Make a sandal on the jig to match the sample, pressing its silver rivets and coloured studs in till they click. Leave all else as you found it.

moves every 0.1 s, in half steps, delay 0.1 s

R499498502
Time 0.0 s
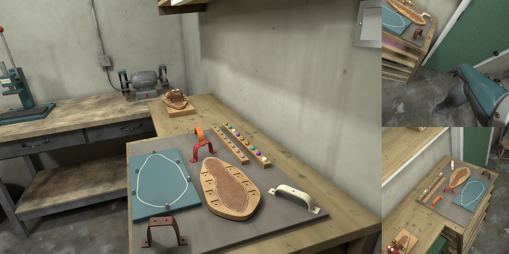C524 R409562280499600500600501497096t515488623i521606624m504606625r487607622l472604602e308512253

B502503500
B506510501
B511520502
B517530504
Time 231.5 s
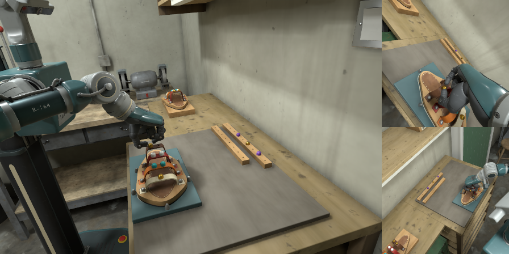C524 R464575397500600500581500559006t518531607i519560608m507544567r490541560l479540554e390528321

Ri500495500
Rt500504500i500495500
hold
Rt500502500
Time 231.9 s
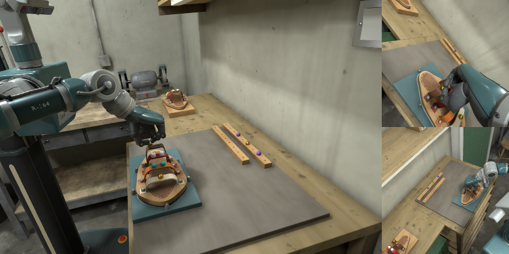C524 R464575396500600499581500559000t517537607i519553608m507543574r490540566l479539560e390528321

Rt500502499i500498499
Rt500504499
R499500502t500505500
R499506502t501500500
R499512502t501501498i501497498m500500498r500500499l500500499
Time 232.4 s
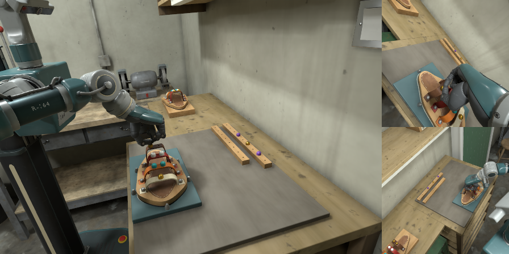C524 R464575396500600500581500559000t517540607i519552608m507544574r490540566l479539560e390528321

R496518502t501506496i502492496m500500497r500500498l500500498
R494522501t503517489i504483488m500500497r500500497l501500497
R496526499t504525482i504477481m500500497r500500497
R496530499t505526481i503477481m500500497r500500497l501501497
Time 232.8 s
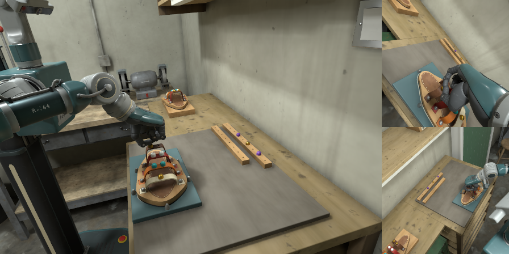C524 R464576397501600500581499559000t517541604i521550606m507544571r490540563l479539557e390529321

Ri505477481m500500497r500500497
Rm500500497r500500497l500500498
Rm500500497r500500497l500500498
Rm500500497l500500498
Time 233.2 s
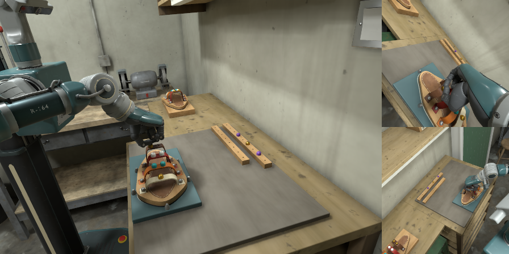C524 R464576397502600500581499559000t516541604i520551606m507544567r490540560l479540554e390529321

R498526499t506525482
R498510499t505518489i504484488m500500501r500500501l500500501
R498494499t502502500i500500498m500500506r500500503l501498503
R498490499t502490502i498512501r500500504l500499505
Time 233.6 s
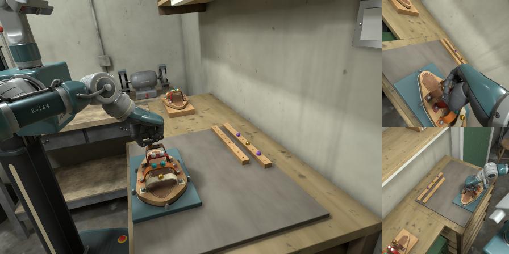C524 R464576397500600500581500559000t516541604i520550606m507544566r490540559l479540554e390529321

R497486501t502488503i498513501r499501505
R495476504m499500502l500500503
R499466504t500496501m499500502r500500502
R513466509m500500502r500500502l500500501e513478506
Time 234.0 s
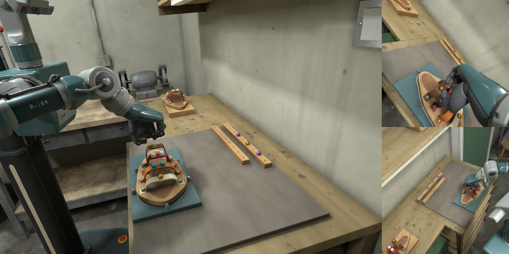C524 R464572396500600499581500559008t518530607i518563607m506544572r490541564l478539558e390528321

R532474514m500500502
R558494522r500500501
R579512527
R591522530501498498500
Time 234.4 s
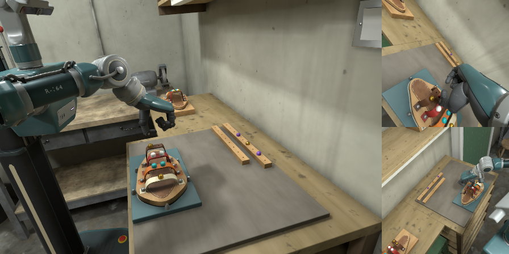C524 R473569400500600499581501559008t518530607i518564607m506543574r490540566l478539559e397522324

R596522533501498498500e578476541
R595522535e580478549
R595522535e578488553
R596522533e575504553
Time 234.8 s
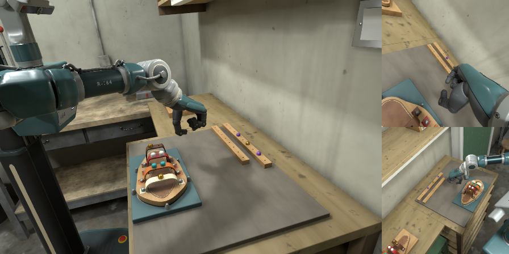C524 R494574407499600500580501560008t518530607i518564607m506543574r490540566l478539559e415516333

R596522533e573506559
R596522533e569514561
R596520533e567524565
R594522532501498498500e566530571
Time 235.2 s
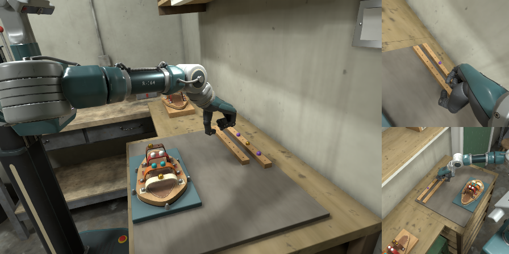C524 R516579414499600500580501560008t518530607i518564607m506543574r490540566l478539559e432517347

R592524531e563532579
R582524529
R565524525
R537528513
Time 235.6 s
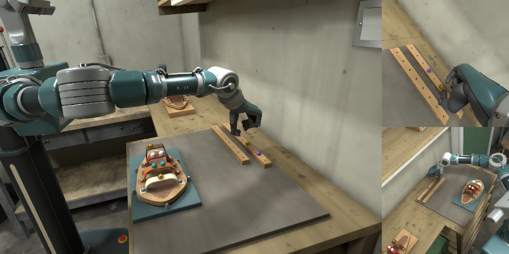C524 R535585420499600500579501561008t518530607i518564607m506543574r490540566l478539559e445524363

R512530503
R500518500
hold
hold
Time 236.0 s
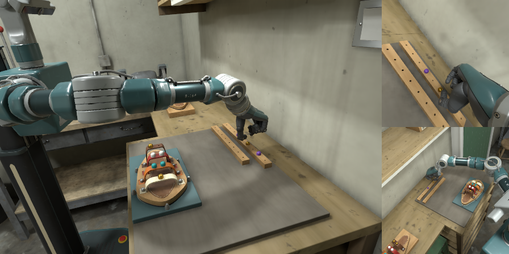C524 R539590421500600501580500561008t518530607i518564607m506543574r490540566l478539559e448529368

R498508503
R496516502
R496522502
R497522501
